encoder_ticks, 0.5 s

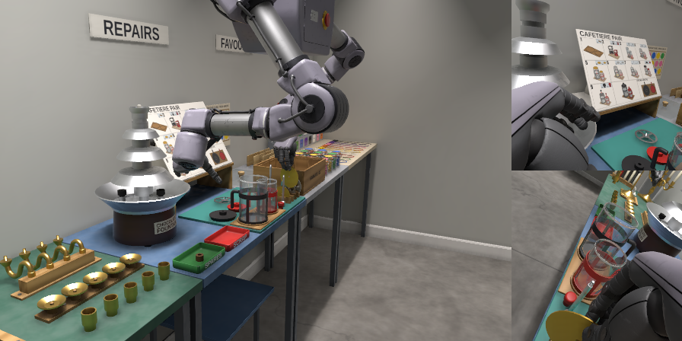R joints -44 66 99 108 -53 -99, 156 -456 152, -10 2 -99, 16 99 1, 0, tips 15 42 124, 21 54 125, 5 52 125, -12 41 58, -27 38 53. L joints -45 6 131 69 -55 -30, 200 82 241, -6 -73 -68, -92 31 -25, 96, tips 15 11 123, 26 -103 125, 5 -104 125, -16 -104 122, -40 -101 104. Torso joints 647. Base. Camera -425 1047 513, 42 -88 -23, -90 -44 1
1549,2803,3179,3272,1450,924,0,15,42,124,21,54,125,5,52,125,-12,41,58,-27,38,53,1536,2113,3538,2830,1427,1709,96,15,11,123,26,-103,125,5,-104,125,-16,-104,122,-40,-101,104,647,0,0,2048

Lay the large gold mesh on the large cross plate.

1508,2895,3253,3357,1455,1375,0,16,54,120,20,48,123,5,46,122,-12,42,57,-27,40,51,1536,2113,3538,2829,1427,1709,96,15,11,124,26,-104,125,5,-104,125,-16,-104,122,-39,-102,104,647,0,0,2048
